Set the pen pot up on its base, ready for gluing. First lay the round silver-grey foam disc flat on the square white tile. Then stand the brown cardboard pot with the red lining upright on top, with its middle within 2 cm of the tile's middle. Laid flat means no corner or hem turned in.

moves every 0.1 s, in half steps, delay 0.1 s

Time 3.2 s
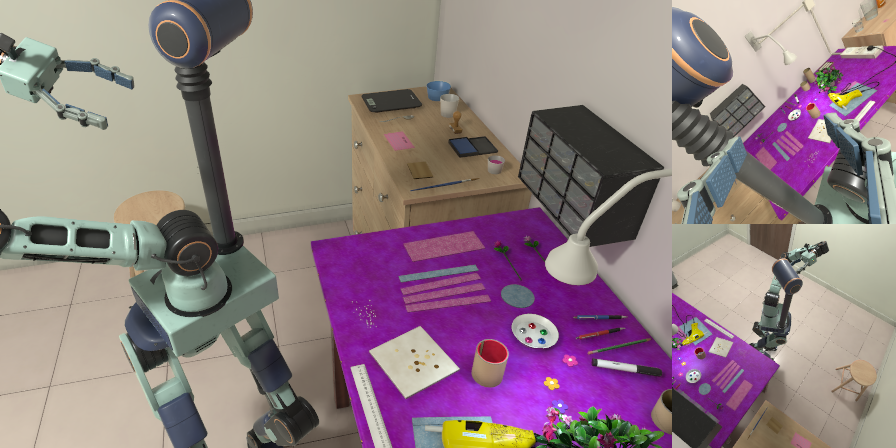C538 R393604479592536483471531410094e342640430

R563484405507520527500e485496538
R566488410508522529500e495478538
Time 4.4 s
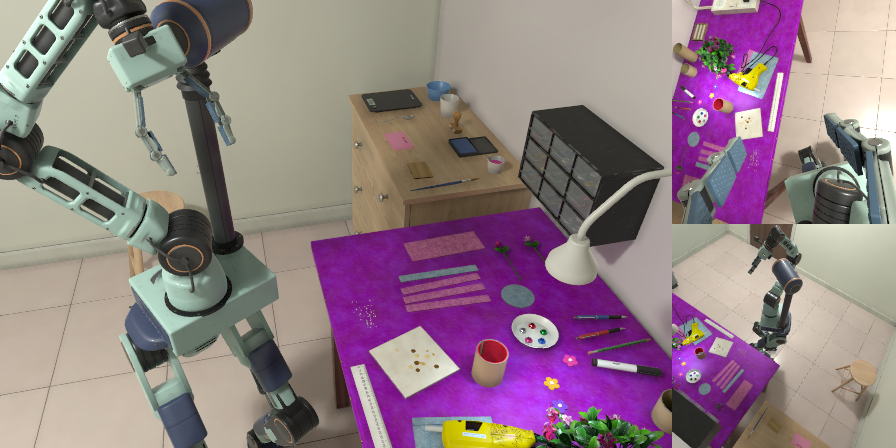C538 R443608436537588469419515444094e354612455

R603548485514526514500
R604554491515526512500
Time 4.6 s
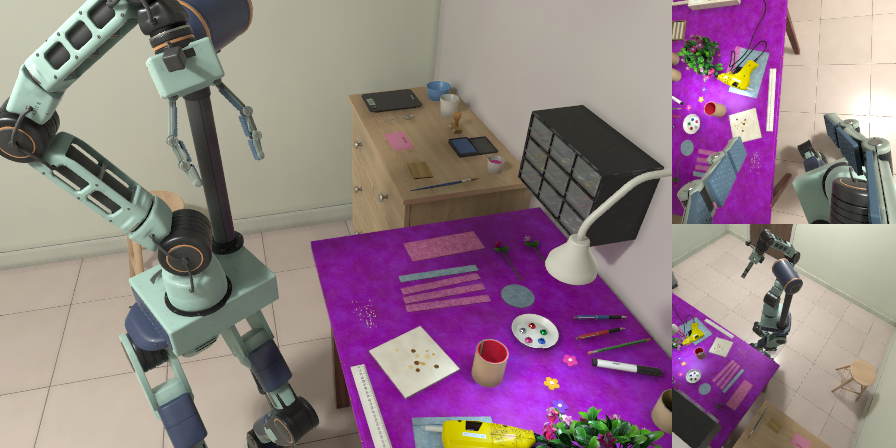C538 R454613434529591471413512453094e363605457

R603558497515524510500
R601560501515520508500
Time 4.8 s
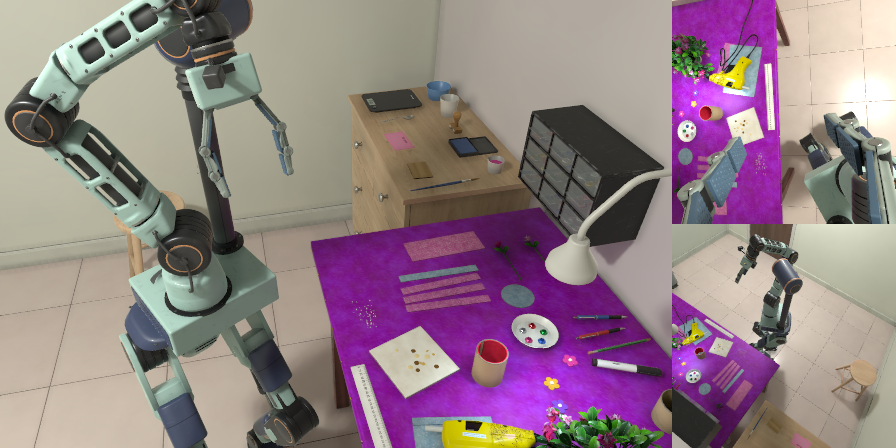C538 R465618434521594474408510462094e372599459

R598562505513518508500
R595562510513516506500
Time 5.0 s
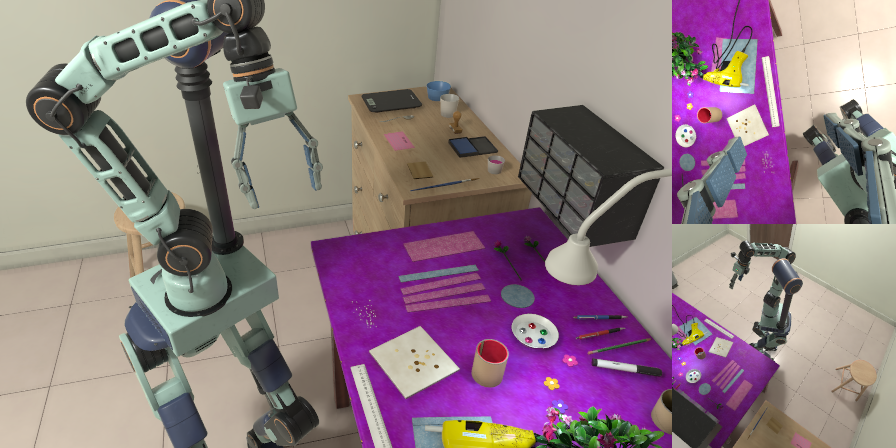C538 R475625434516596478405508469094e383594460

R597566513514514504500
R595566512512510502500
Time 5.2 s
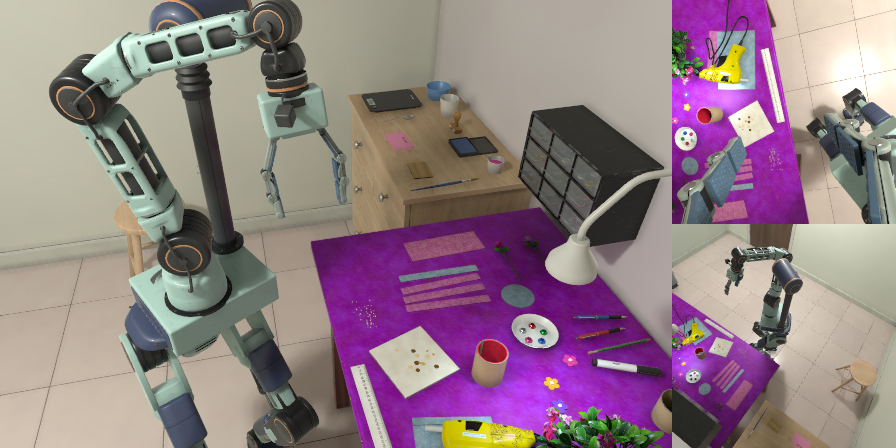C538 R486632435511598482403507475094e393591462

R595568514512506502500
R595568516512504502500
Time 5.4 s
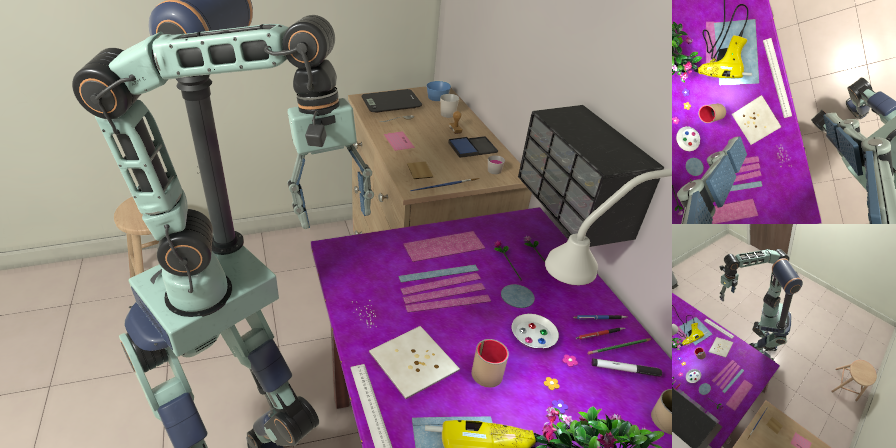C538 R496639437509599486402506479094e403589463

R595570516514498500500
R591570516512494500500
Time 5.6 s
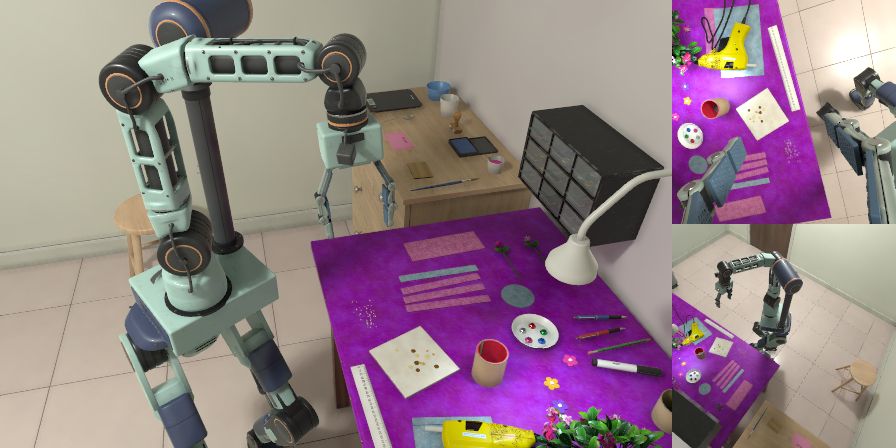C538 R506646439508599491402506480094e413588464

R589570516510488497500
R590572518511480495500
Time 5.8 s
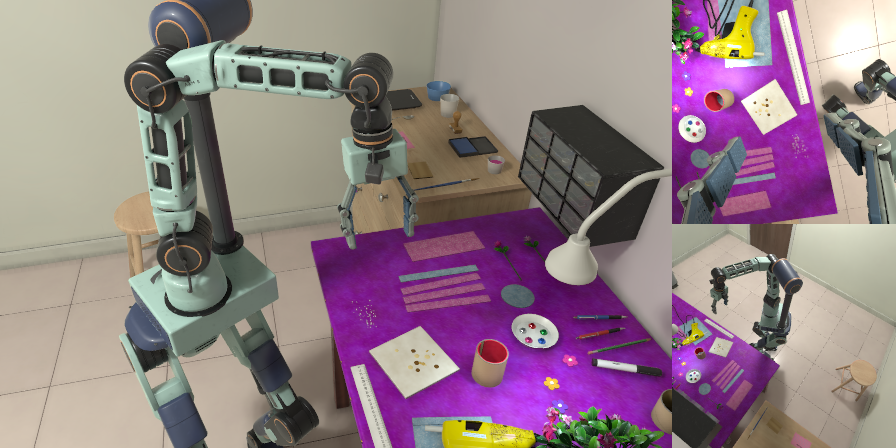C538 R515654440507600496403506477094e423588465

R588574520509474495500
R586574523507472493500
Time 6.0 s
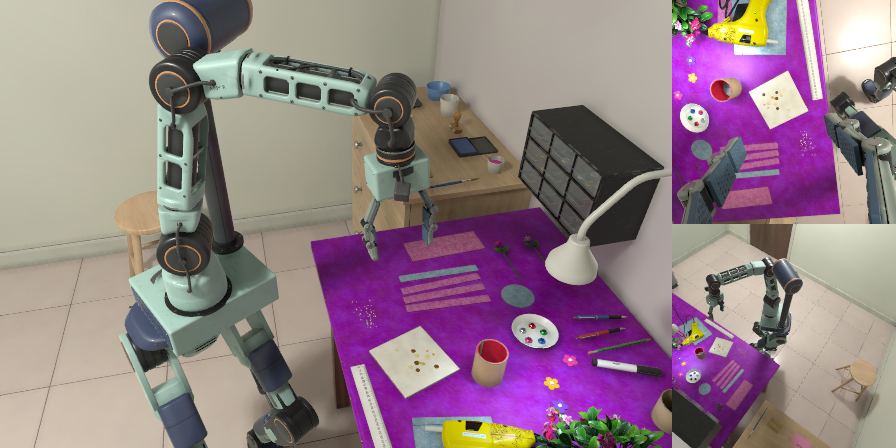C538 R525662442508600500405508469094e433589466

R587574532503468490500
R582572535500464488500
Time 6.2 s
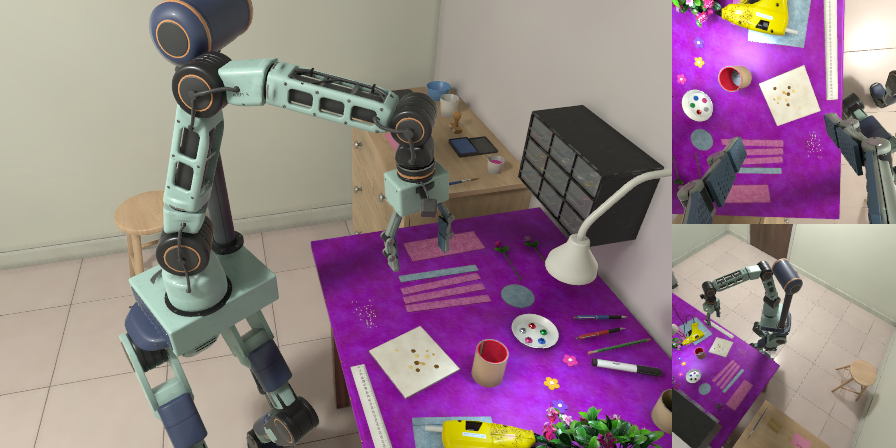C538 R534670445510599504409510459094e441592466

R579572541496464485500
R577568544494464485500
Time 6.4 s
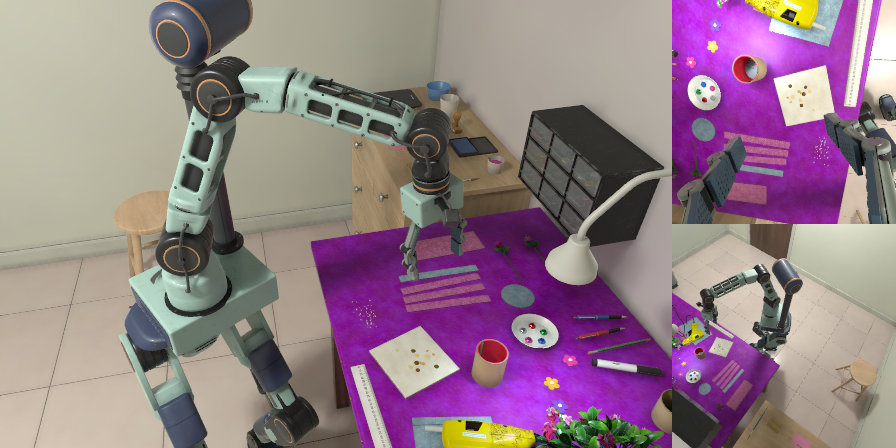C538 R543678449513599505416513447094e448594467

R572566548494464485500
R572566548492466485500
